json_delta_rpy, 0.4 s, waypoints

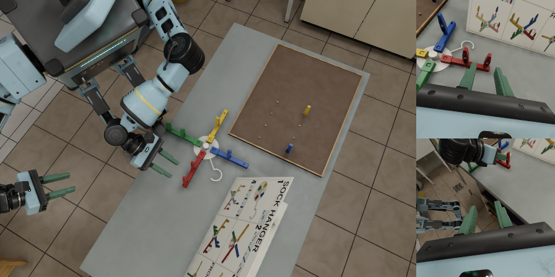R 458 -314 171, 11 81 -58, 99 -13 0, 37. L 584 -43 88, 75 34 -56, 43 -90 2, 37. Base. Camera 919 -109 1058, -33 21 -92, 61 79 -4

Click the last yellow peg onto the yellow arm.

{"right": {"position": {"x": 0.0, "y": 0.2, "z": 0.0}}, "left": {"position": {"x": -37.9, "y": 59.2, "z": 44.8}, "rotation": {"roll": -0.3, "pitch": 0.4, "yaw": 0.0}}}
